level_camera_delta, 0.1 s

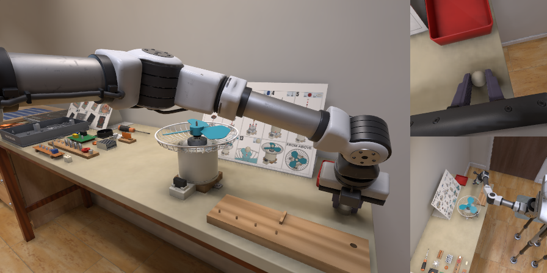R 315 320 434, 27 86 43, 84 0 -54, 26. Base. Camera 1140, -1 32 95, 100 3 0

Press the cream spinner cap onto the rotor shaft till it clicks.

R500491500500500500474 B500500500
